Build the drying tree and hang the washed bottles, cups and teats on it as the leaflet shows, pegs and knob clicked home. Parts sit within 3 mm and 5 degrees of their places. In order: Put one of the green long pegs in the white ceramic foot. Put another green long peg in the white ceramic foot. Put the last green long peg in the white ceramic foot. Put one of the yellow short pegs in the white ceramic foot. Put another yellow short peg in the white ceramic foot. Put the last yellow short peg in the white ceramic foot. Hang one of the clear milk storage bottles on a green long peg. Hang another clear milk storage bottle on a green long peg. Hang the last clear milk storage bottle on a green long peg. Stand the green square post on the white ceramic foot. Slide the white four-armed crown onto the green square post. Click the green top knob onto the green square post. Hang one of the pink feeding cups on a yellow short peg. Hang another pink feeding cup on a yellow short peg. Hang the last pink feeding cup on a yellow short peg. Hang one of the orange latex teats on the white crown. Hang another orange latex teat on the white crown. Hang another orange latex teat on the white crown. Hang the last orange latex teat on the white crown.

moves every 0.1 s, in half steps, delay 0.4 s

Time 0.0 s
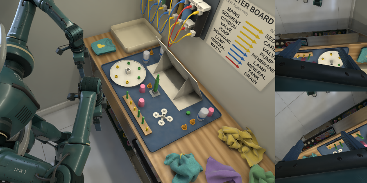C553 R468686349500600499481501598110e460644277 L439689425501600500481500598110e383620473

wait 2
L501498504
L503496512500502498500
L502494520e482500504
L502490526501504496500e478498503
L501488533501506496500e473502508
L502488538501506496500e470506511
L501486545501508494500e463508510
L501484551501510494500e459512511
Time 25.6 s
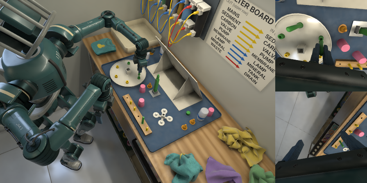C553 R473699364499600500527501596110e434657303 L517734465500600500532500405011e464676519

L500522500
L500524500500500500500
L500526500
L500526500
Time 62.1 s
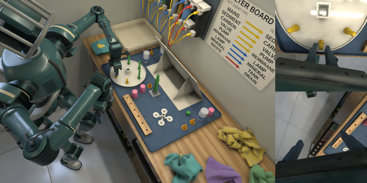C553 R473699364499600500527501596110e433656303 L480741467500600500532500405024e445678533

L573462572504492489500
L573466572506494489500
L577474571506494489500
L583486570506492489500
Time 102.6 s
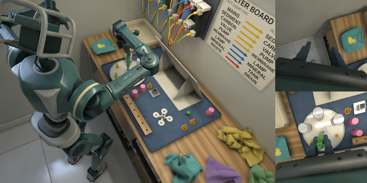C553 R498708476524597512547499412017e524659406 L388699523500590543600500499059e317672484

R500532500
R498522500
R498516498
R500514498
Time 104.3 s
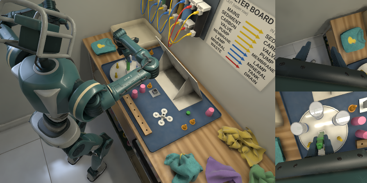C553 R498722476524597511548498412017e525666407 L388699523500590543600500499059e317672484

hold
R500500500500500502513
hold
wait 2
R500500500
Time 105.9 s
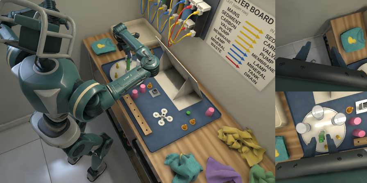C553 R498710476523597511548499412030e524661406 L388699523500590543600500499059e317672484

R559540414498522500500
R557542414500522500500
R557544414500522500500
R557546414498522500500
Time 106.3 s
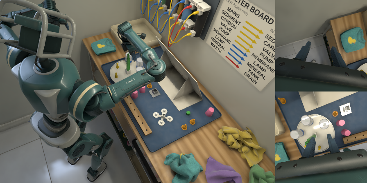C553 R508704462525597509536499407035e530656395 L388699523500590543600500499059e317672484

R557544414498522500500e516522411
R557542414498522500500e509518408
R557542414500522500500
R557542414500522500500
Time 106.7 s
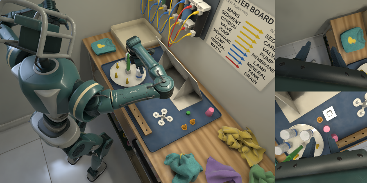C553 R520714444525597504520499402035e538662376 L388699523500590543600500499059e317672484

R557542414498522498500
R558542416498522498500
R558544416500522500500
R557546414500522500500
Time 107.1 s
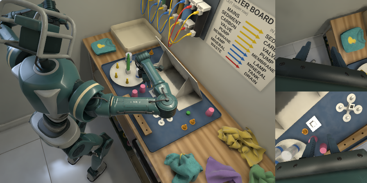C553 R533723425525597500503499400035e540667356 L388699523500590543600500499059e317672484

R554548419500520500500
R548550428500520498500
R534546448500516498500
R520538469500510500500
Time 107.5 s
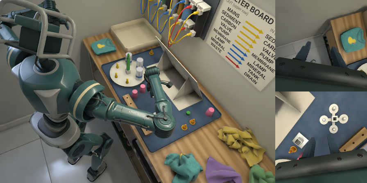C553 R545733406525597496486499401035e537673337 L388699523500590543600500499059e317672484

R509522486
hold
hold
R500500500
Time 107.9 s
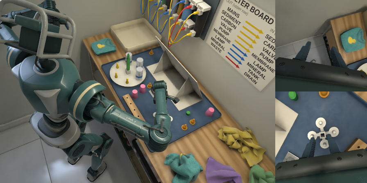C553 R554743393525597492474499404035e532677324 L388699523500590543600500499059e317672484

R500504500
R500518502500502500500
R501534504
R499540504
R498538500
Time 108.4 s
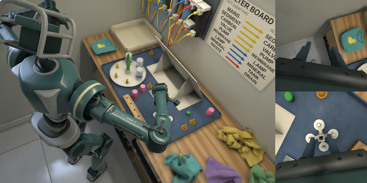C553 R554745392524597492473499404035e531677323 L388699523500590543600500499059e317672484

R500522500
R500508500
hold
R500500500500502500475
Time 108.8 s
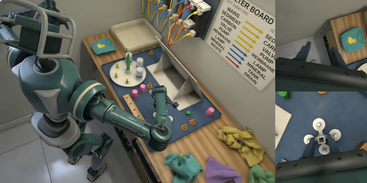C553 R554752392524597492472499404035e532678325 L388699523500590543600500499059e317672484

hold
hold
hold
hold
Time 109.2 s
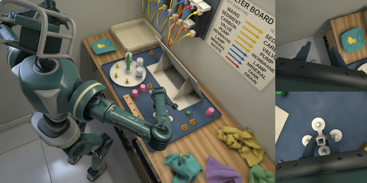C553 R554754392524597492472499404035e533678326 L388699523500590543600500499059e317672484

hold
R498476502500496500500
R494450510500494500500
R480432529500488500500
R465424548498482500500e514486526
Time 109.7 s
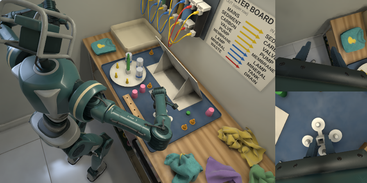C553 R554754392524597492471499404020e533678326 L388699523500590543600500499059e317672484

R454428563498480500500e520478547 Le499496496
R448436573500480500500
R443444578500478500500
R441448578500478500500
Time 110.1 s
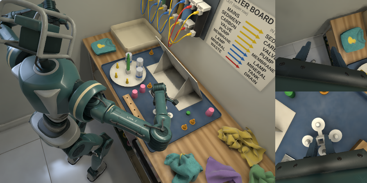C553 R551742396525597494478499402020e534676328 L388699523500590543600500499059e317672484

R440448581500478500500
R440448581500478502500
R442450580500478502500e505466589
R442450580500480500500e499464590
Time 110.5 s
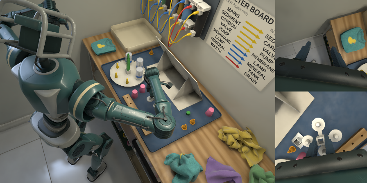C553 R540729412526597497494498400020e539671342 L388699523500590543600500499059e317672483

R439448579500480500500e493466590
R439448579500478500500e486466587
R442448580502478500500
R442450580502478500500
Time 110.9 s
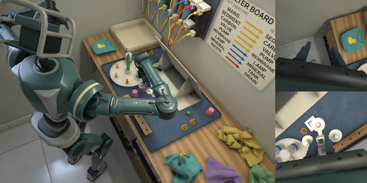C553 R527717430526597501511498401020e540665362 L388699523500590543600500499059e317672484

R440450581500478500500
R440454581500478500500
R438468581500478500500
R441488576502480502500
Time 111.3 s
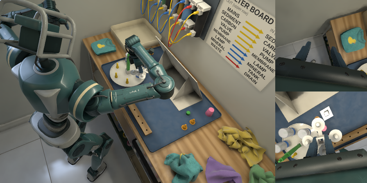C553 R516707445526596505524498403020e537659377 L388699523500590543600500499059e317672484

R460516552502486502500
R483534526502490500500
R496526509
R500510500500498500500
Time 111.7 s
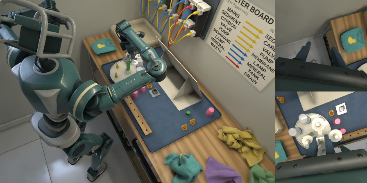C553 R503698462525597508540497408020e529654395 L388699523500590543600500499059e317672484

hold
R500500500
R500500502
R503502516
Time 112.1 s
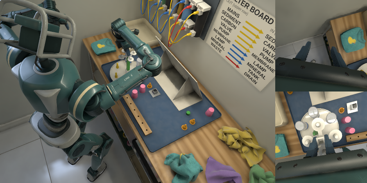C553 R497702470524597511547498412020e526656402 L388699523500590543600500499059e317672484

R504504528
R503506532500498500500
R504506528
R503510516
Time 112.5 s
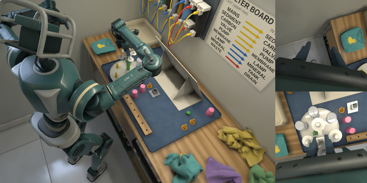C553 R497703470524597511547498412020e526656402 L388699523500590543600500499059e317672483

R503514505
R500516500
R500516498
R500516500
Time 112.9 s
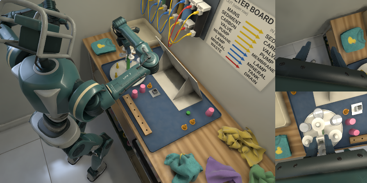C553 R498704476523597511548498412020e523657406 L388699523500590543600500499059e317672483

R500514500
R500508500
hold
R500500500
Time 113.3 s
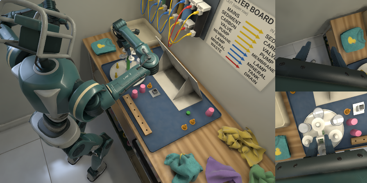C553 R498708477523597511548498412020e524659406 L388699523500590543600500499059e317672483

hold
R500502500
R500510500e500498500
R500520500
R500522500
R500522498
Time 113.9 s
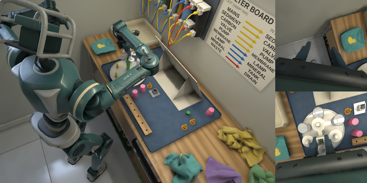C553 R498709477523597511548498412020e524659406 L388699523500590543600500499059e317672483

R500516500
R500510500
R500506500
hold
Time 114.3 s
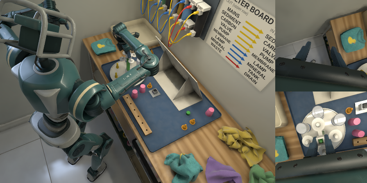C553 R499713477523597511548498412020e524660406 L388699523500590543600500499059e317672483

hold
R500504500
R500502500498500500513
hold
hold
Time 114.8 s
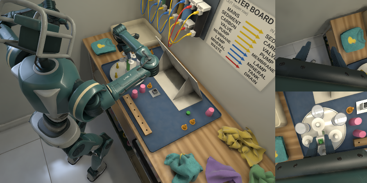C553 R498714477523597511548499412020e524661406 L388699523500590543600500499059e317672483

hold
hold
hold
R500476500
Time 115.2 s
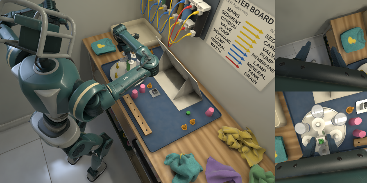C553 R498715477523597511548498412033e524661407 L388699523500590543600500499059e317672483

R498454492
R498442464502496502500
R504450432500494502510
R529478414500494500500
R553510413500492500500
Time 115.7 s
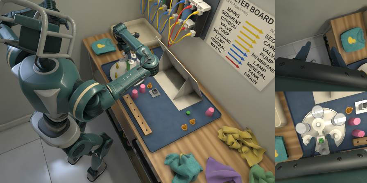C553 R498710476523597511548498412033e524659406 L388699523500590543600500499059e317672483

R568530418498492500500
R573538421498492500500
R573542423498492500500
R574542425498494500500e522526395
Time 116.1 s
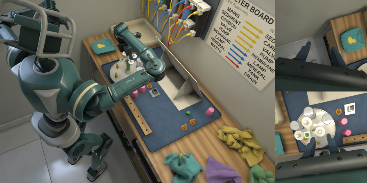C553 R502704462523597513552499414033e530657396 L388699523500590543600500499059e317672483

R574540427500494500500e512524395
R574540427500492500500e505528392
R572542425498492500500
R572542425498494498500
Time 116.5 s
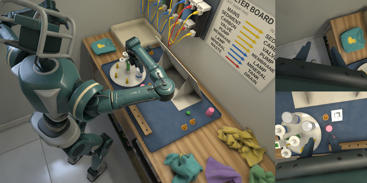C553 R517712445521597514557499418043e539663374 L388699523500590543600500499059e317672483

R574540427500494498500
R574540427500492500500
R574540425500492500500
R574540425500492500500
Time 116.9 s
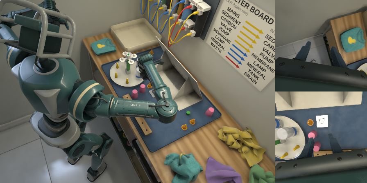C553 R535722427520597514562499421043e539671346 L388699523500590543600500499059e317672483

R574540427500492500500
R574540427500494500500
R575540429500494498500
R577540432500492498500
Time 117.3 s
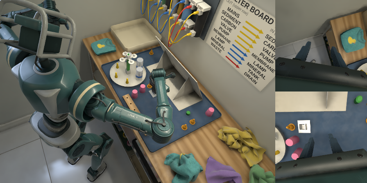C553 R549730413519597516566500425043e535674331 L388699523500590543600500499059e317672483

R585540449500492500500
R596538469500492500500
R595530506500492498500
R589522532498494498500
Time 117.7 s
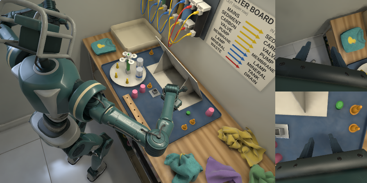C553 R565739397518597517570500428043e529676319 L388699523500590543600500499059e317672483

R567512545500496498500e534498572 Le500500498
R543504540500496500500
R522498524
R506500511
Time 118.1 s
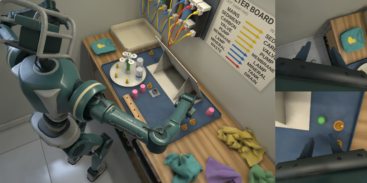C553 R585746393517597518574500433043e531677323 L388699523500590543600500499059e317672483

hold
R498498502
R498500500
R500514500
